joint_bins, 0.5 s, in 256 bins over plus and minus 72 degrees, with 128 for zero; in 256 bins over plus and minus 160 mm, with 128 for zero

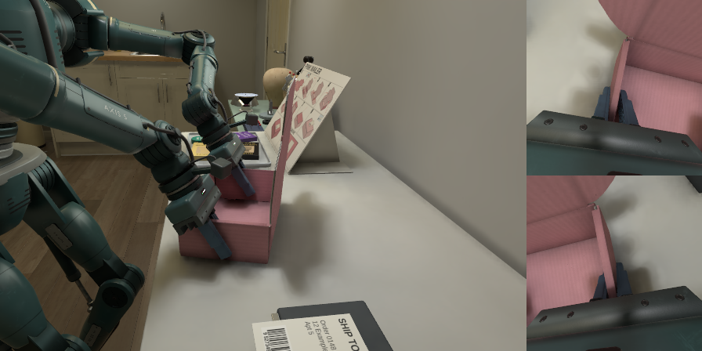R joints 93 31 -123 102 48 -54 92, 532 -137 825, 52 1 -85, 1 -100 0, 9. L joints 82 28 -107 100 44 -66 90, 532 90 836, 54 1 -84, 2 -100 0, 16. Torso joints 383. Base. Camera 667 -641 1179, -13 91 -39, 99 16 3

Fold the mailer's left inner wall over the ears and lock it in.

128 128 128 128 128 128 128 19 128 128 128 128 128 128 128 11 128 128 128 128
